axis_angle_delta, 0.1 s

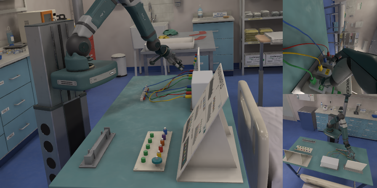R 328 544 118, 66 22 -72, -31 95 1, 37, tips 16 10 125, 16 82 125, 6 44 72. Base. Camera 1103 -1205 554, -50 82 -29, 87 50 -8

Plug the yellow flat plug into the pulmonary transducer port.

position: -1.6 -5.0 3.7; rotation: -0.36 -0.37 -0.86 0.4; gripper: 3.6; thumb: 0.0 0.1 0.0; index: 0.0 0.0 0.0; middle: 0.0 0.0 0.1
base: 0.0 0.0 0.0
